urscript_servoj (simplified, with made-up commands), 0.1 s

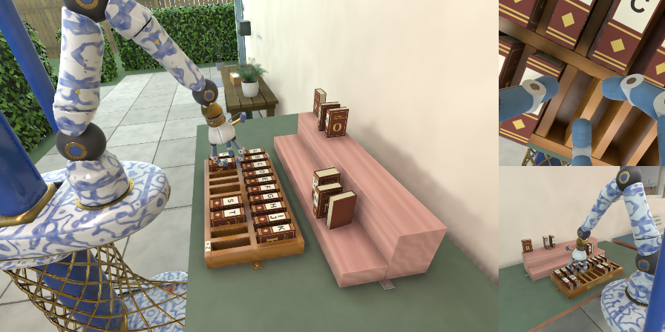R joints -6 16 10 129 -3 22 111, 445 110 963, 21 9 -97, -5 -99 -10, 40, tips 0 -30 146, 24 13 146, -24 14 146. Torso joints 579. Base. Camera 430 -666 1430, 8 83 -55, 99 -14 -7
servoj([-0.0977, 0.2876, 0.1773, 2.2472, -0.0488, 0.3881, 1.9412])
rq_move(183)
set_thumb([0.000, -0.030, 0.146])
set_index([0.024, 0.013, 0.146])
set_middle([-0.024, 0.014, 0.146])
set_torso([0.579])
set_base([0.000, 0.000, 0.0000])

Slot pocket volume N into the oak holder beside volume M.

servoj([-0.1372, 0.2109, 0.0163, 2.4042, -0.1613, 0.0571, 1.9646])
rq_move(170)
set_thumb([0.000, -0.031, 0.146])
set_index([0.027, 0.016, 0.147])
set_middle([-0.027, 0.016, 0.147])
